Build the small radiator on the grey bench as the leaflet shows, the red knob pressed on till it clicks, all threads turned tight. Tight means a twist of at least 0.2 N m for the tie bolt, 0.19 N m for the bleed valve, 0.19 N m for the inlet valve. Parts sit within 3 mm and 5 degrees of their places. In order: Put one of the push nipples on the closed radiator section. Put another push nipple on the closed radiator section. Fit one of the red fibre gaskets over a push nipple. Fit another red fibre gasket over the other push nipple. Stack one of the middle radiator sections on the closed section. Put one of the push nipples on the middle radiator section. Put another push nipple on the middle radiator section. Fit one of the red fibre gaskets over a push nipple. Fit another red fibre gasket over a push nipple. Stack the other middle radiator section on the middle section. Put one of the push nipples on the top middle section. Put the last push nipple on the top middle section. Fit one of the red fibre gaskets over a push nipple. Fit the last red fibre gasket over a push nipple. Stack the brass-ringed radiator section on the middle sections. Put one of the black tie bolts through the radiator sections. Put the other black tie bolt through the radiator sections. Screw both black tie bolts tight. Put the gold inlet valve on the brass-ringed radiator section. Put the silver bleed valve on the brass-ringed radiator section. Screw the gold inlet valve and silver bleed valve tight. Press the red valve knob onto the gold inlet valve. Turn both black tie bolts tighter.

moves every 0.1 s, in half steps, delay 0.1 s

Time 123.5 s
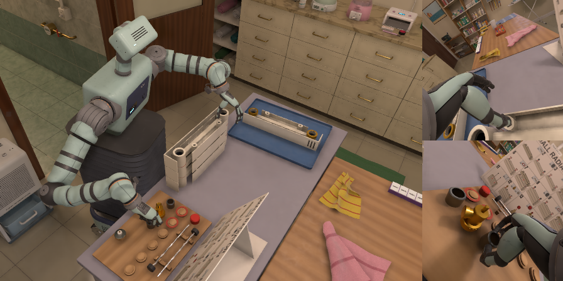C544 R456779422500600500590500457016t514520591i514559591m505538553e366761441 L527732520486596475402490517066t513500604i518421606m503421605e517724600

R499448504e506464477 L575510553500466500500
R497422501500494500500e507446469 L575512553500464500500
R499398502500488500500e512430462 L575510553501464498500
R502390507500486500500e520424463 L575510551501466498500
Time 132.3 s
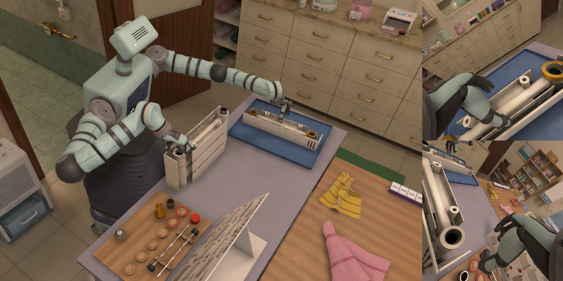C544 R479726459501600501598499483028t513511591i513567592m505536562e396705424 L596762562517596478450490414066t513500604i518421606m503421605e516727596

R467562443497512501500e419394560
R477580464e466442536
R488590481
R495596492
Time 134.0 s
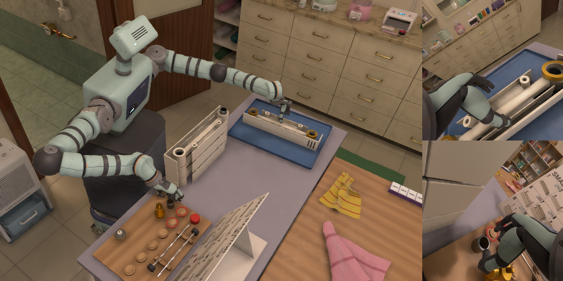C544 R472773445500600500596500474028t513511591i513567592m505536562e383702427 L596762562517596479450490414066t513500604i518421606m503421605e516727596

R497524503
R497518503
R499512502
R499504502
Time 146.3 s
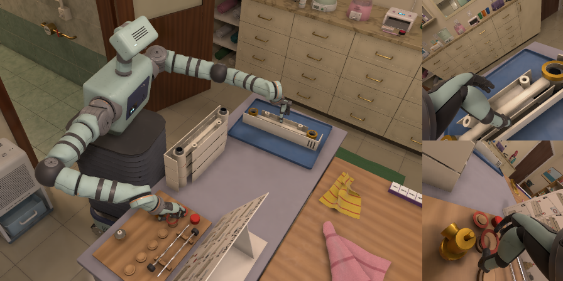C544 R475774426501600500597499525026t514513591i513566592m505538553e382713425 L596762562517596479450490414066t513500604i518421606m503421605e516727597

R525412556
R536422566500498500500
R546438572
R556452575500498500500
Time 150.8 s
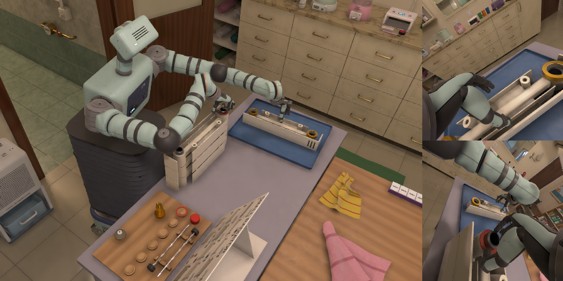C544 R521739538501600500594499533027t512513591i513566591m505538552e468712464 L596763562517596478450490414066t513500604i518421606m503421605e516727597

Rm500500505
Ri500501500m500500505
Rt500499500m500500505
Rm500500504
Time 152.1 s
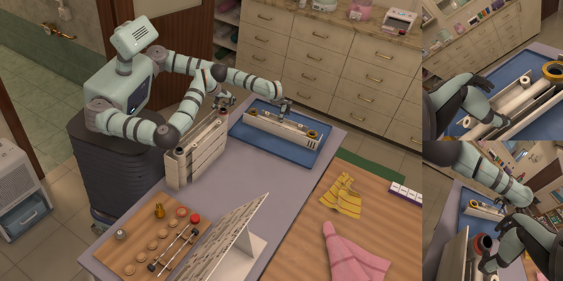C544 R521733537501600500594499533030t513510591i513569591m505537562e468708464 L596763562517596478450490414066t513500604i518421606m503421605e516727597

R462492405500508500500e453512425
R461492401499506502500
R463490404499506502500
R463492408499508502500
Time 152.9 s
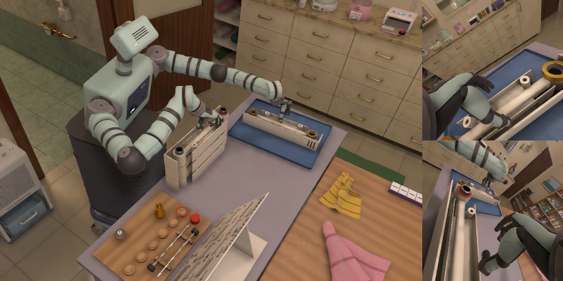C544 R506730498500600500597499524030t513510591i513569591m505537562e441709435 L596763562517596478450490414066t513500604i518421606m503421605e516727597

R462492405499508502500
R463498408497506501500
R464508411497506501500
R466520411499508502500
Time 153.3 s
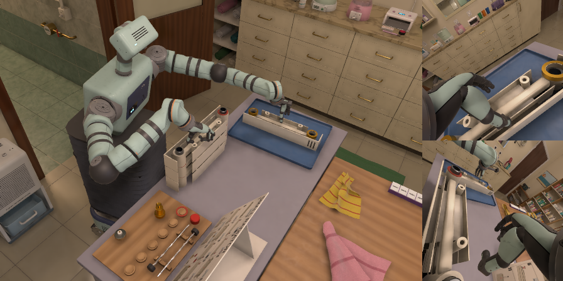C544 R498729476501600500598499519030t513510591i513569591m505537562e421710426 L596763562517596478450490414066t513500604i518421606m503421605e516727597

R468538418500512500500
R470554425498514499500
R474566435497516501500
R479576448499516502500
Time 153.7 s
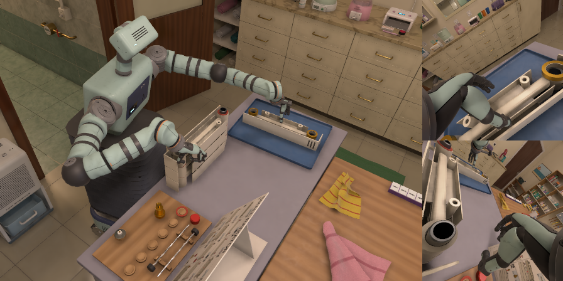C544 R490738457501600500599499511030t513510591i513569591m505537562e402709423 L596762562517596479450490414066t513500604i518421606m503421605e516727597

R482582455500514500500
R483586458498514499500
R483586460498514499500
R482584462500514500500
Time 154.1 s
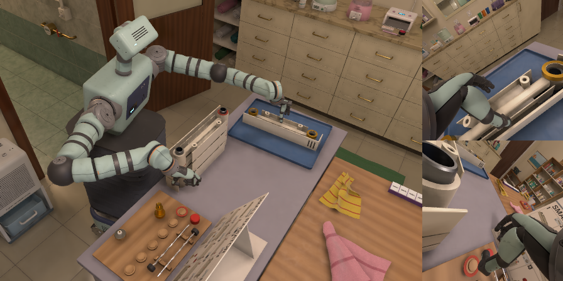C544 R486757446500600500600500499030t513510591i513569591m505537562e392710424 L596763562517596479450490414066t513500604i518421606m503421605e516727596

R484572467500510500500
R488558474500506500500
R492530487498504499500
R497506497
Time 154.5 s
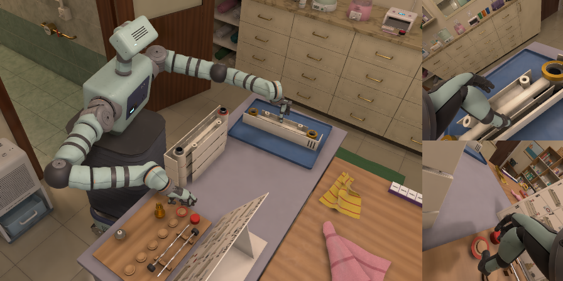C544 R483774438500600501600500491030t513510591i513569591m505537562e389714424 L596762562517596479450490414066t513500604i518421606m503421605e516727596

hold
hold
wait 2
R499496504
R498494506
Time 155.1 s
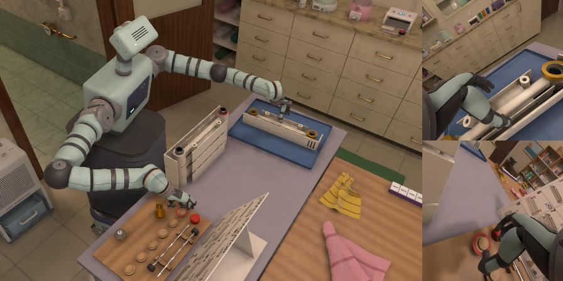C544 R483775437501600500600499491030t513510591i513569591m505537562e389714424 L596762562517596479450490414066t513500604i518421606m503421605e516727596

hold
hold
hold
R499510502
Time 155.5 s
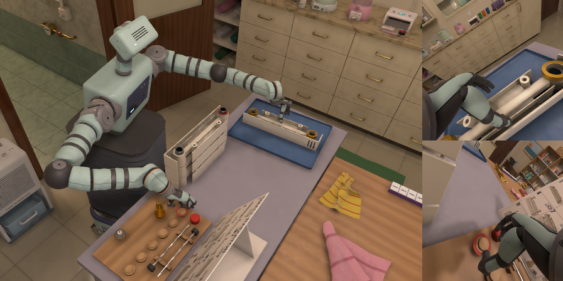C544 R483775438501600500600499491030t513510591i513569591m505537562e389714424 L596762562517596479450490414066t513500604i518421606m503421605e516727596

R499524502
R497524501
R497520503
R497514503
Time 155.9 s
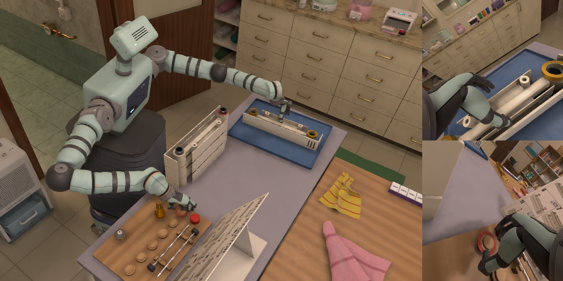C544 R483780438501600500600499491030t513510591i513569591m505537562e389717423 L596763562517596479450490414066t513500604i518421606m503421605e516727596

R499508502
R499502502
hold
hold
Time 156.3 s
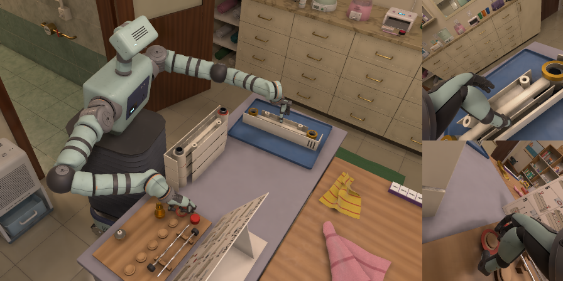C544 R483782438501600500600499491030t513510591i513569591m505537562e390719423 L596762562517596479450490414066t513500604i518421606m503421605e516727596

Rt500502500i500497500
Rt501507499i500495500
Rt501509499
Rt501505500i501495500
Rt500499500i500499500
Rt500501500i501495499m500500499
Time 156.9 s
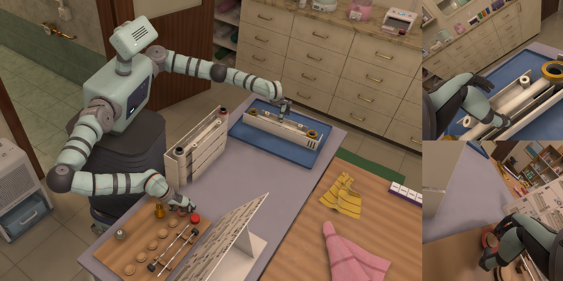C544 R483782438501600500600499491023t513515591i513566591m505537562e390718423 L596762562517596479450490414066t513500604i518421606m503421605e516727596

Rt500502499m500500497
Rt500503499
Rt500504499i500496499m500500497
Rt500505499i500495499m500500497
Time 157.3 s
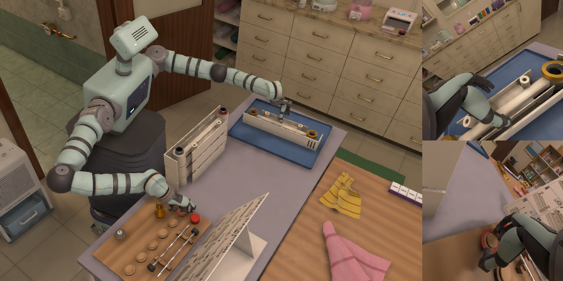C544 R483782438501600500600499491024t513514591i514564591m505537560e390719423 L596763562517596479450490414066t513500604i518421606m503421605e516727596

Rt500506499i501494499
Ri501493499m500500497
R499496502
R499492502t500508498i501492498m500500498
R497488501t500509498i501491497m500500498
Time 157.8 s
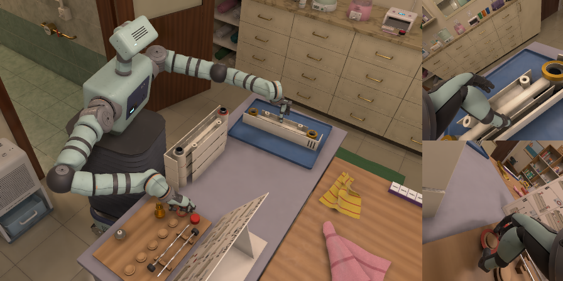C544 R483782438501600500600499491024t513514591i513564592m505537556e390719423 L596762562517596479450490414066t513500604i518421606m503421605e516727596

R497482501
R499472504
R498460506m500501498
R495432513500492500500
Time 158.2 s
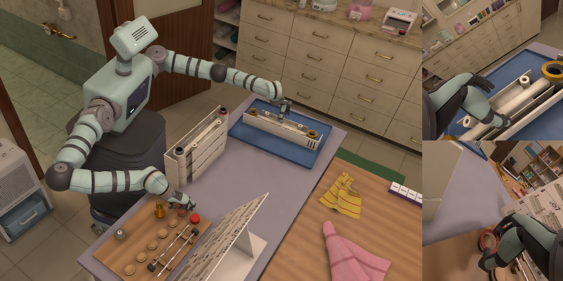C544 R483777438501600500600499490024t513514591i513564592m505537554e389716423 L596762562517596479450490414066t513500604i518421606m503421605e516727596

R496404522500482500500
R494392528500478500500
R494390530500478500500
R495392530499478502500
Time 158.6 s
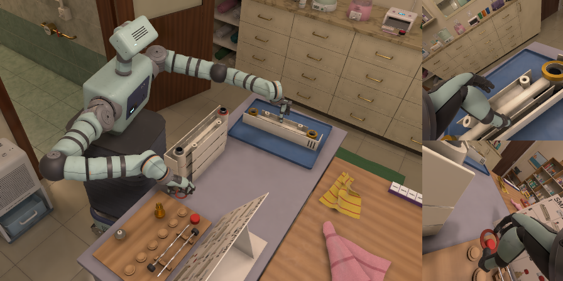C544 R482757443501600499600499503025t513514591i513564592m505538553e387706425 L596762562517596479450490414066t513500604i518421606m503421605e516727596

R494394534501476503500
R493402549502474501500
R491414567500474500500
R488444585500476500500
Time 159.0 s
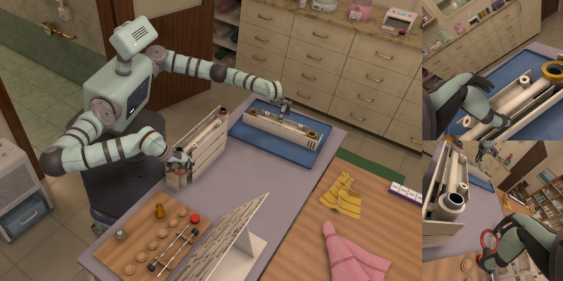C544 R481735452500600500598500522025t513514591i513564592m505538553e388702426 L596763562517596479450490414066t513500604i518421606m503421605e516727596

R485476599500476500500
R485504599502478501500
R488520585502482501500
R492516550502490501500
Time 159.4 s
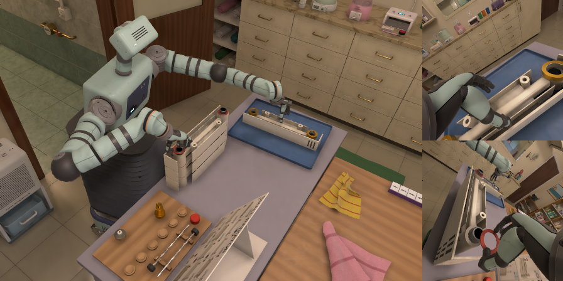C544 R479731472500600499592500538025t513514591i513564592m505538553e397705424 L596763562517596479450490414066t513500604i518421606m503421605e516727596

hold
hold
R497498501501500498500
hold
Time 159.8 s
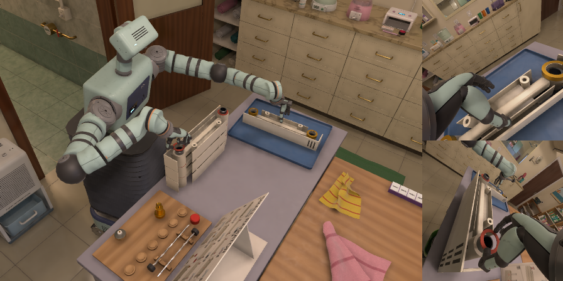C544 R478733476500600500591500541025t513514591i513564592m505538553e400707424 L596762562517596479450490414066t513500604i518421606m503421605e516727596

hold
R501508503
R502518501
R500520500
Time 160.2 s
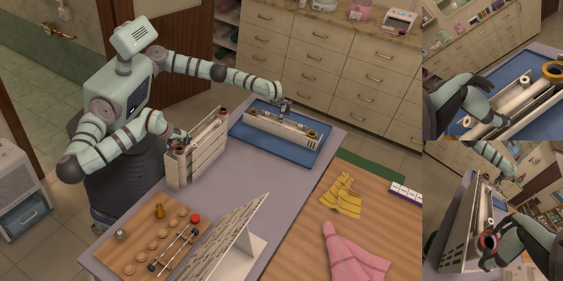C544 R479735476501600500591500541025t513514591i513564592m505538553e400707424 L596763562517596479450490414066t513500604i518421606m503421605e516727596

R499516502
R499512502
R499510504t500507498i501493498
Rt500502500i500498500
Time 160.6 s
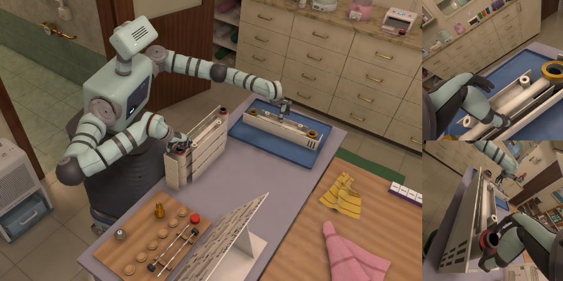C544 R479739476501600500591500541025t513514591i513564592m505538553e400709423 L595762562517596479450490414066t513500604i518421606m503421605e516727596

Rt500499500i500501500
Rt499498500
Rt499497500i500503500
Rt499496500i499505500m500499503
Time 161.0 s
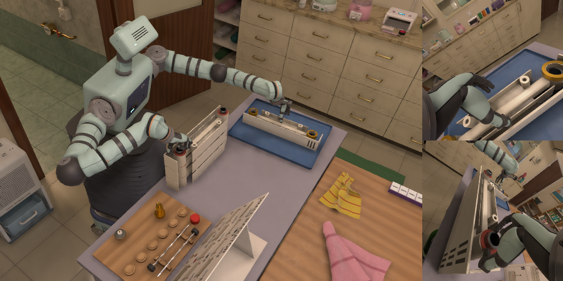C544 R479739476501600500591499541026t513513591i513565592m505538553e400709423 L596763562517596479450490414066t513500604i518421606m503421605e516727596

Rm500500505
Rt501498500m500500505
R497496501m500500505
R497488501m500500504
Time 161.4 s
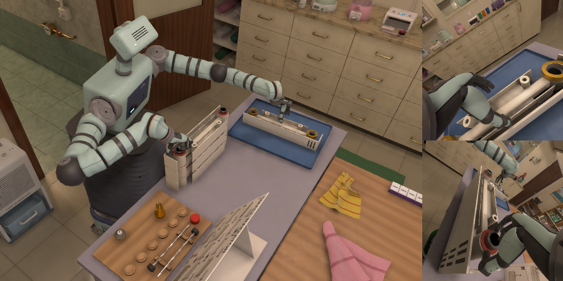C544 R479739476501600500591499541031t513509591i513569592m505538557e400709423 L596763562517596479450490414066t513500604i518421606m503421605e516727596

R497478501m500499504
R497466501
R497462501
R499474502m500500501
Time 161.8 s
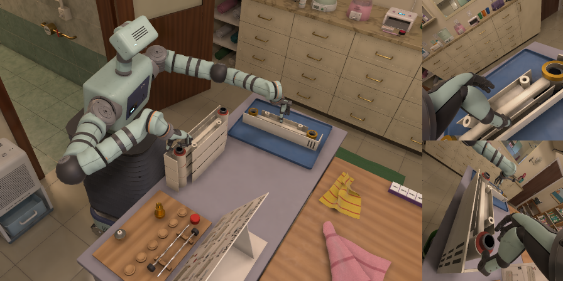C544 R479734476501600500591499541031t513509591i513570592m505537562e400708424 L596762562517596479450490414066t513500604i518421606m503421605e516727596

hold
hold
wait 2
L497500508
L498504510
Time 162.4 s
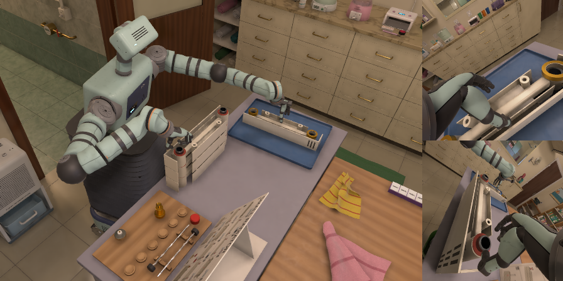C544 R479732476501600500591499541031t513509591i513570592m505537562e401707424 L596763562517596479450490414066t513500604i518421606m503421605e516727596

L497518508
L497530503
L497530503
L497524503
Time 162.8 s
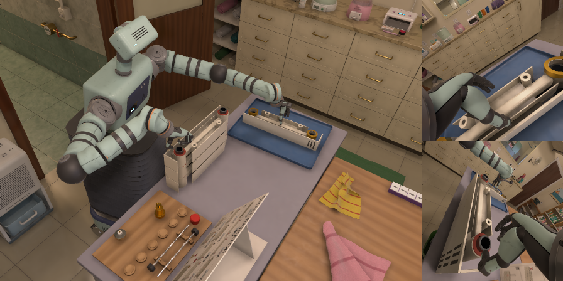C544 R479732476501600500591500541031t513509591i513570592m505537562e401707424 L596767563517596479450490414066t513500604i518421606m503421605e516729597

L495518502
L495512502
L497510503
L497508503
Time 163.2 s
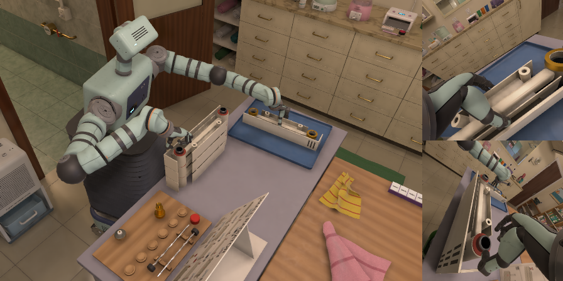C544 R479732476501600500591499541031t513509591i513570592m505537562e401707424 L596772563517596478450490414067t513500604i518421606m503421605e516732597

hold
hold
Lt499498500i500502500m501503500
Lt499499500i500508500m501508500
Li500511500m500512500
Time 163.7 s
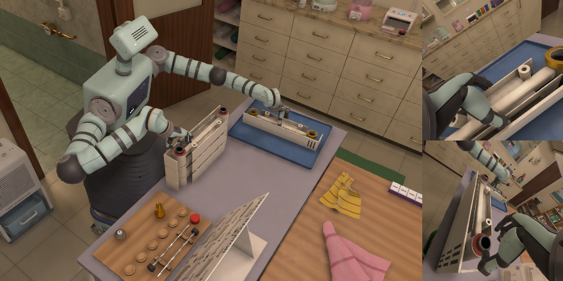C544 R479732476501600500591499541031t513509591i513570592m505537562e401707424 L596773563517596478450490414067t513501604i518421606m503422605e516732597

Li500511500m500512500
L497498501t499497501i500499500m500500499
Lt500478500i499507500m500503499
Lt502461496i499518498m500509498
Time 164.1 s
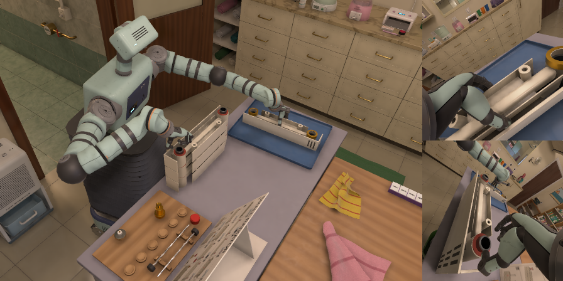C544 R479732476501600500591500541031t513509591i513570592m505537562e401707424 L596773563517596479450490414061t513502604i518429606m503429606e516732597

Lt504450488i499528494m500516497
Lt504453489i499529494
Lt504454488i499530493m501518496
hold
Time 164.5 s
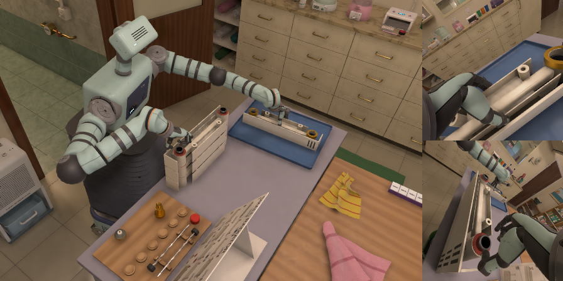C544 R479732476501600500591499541031t513509591i513570592m505537562e401707424 L596773562517596479450490414057t513497605i517428606m503427605e516732597

hold
L498490506
L498482506
L497466503
L495450502
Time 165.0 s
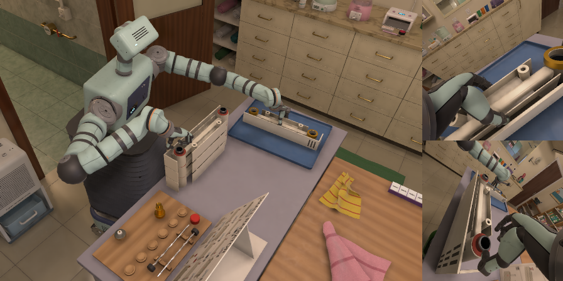C544 R480732476500600500591500541031t513509591i513570592m505537562e401707424 L596772563517596479450490414057t513497605i517428605m504427605e516732597

L492432504
L493424502
L495424502
L495432502
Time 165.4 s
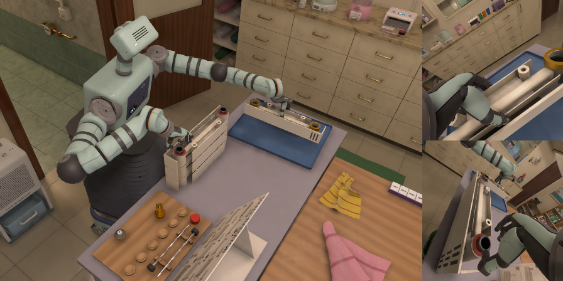C544 R479732476501600500591500541031t513509591i513570592m505537562e400707424 L596758563517596479450490414057t513497605i517428605m504427605e517727597

L495456502
L493480502
hold
hold
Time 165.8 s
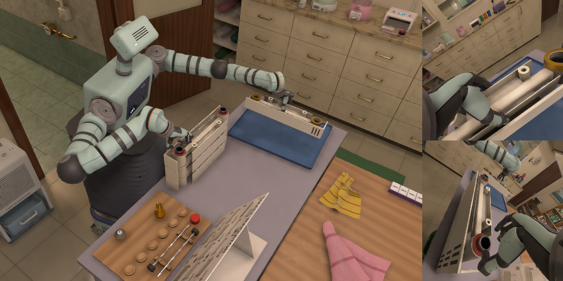C544 R479732476500600500591500541031t513509591i513570592m505537562e400707424 L596752563517596479450490414057t513497605i517428605m504427605e517722596

hold
hold
R495490502 L495484502e496482494
R493474502e504486501 L492466504498500499500e491462490
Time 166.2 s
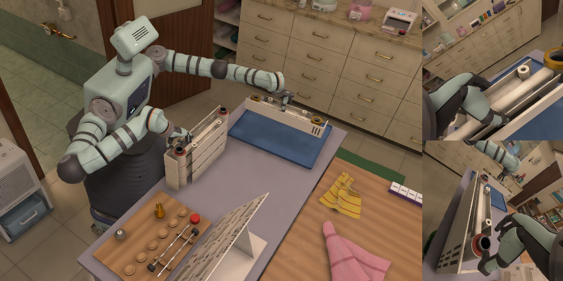C544 R479732476500600500591500541031t513509591i513570592m505537562e400707424 L596752563517596479450490414057t513497605i517428605m504427605e517722596

R493458502e503472503 L490448505e483442483
R492454504e505466504 L490446503e479434471
R495462502e508472503 L492456504e477442464
R500474500e508480503 L495474502e476450460
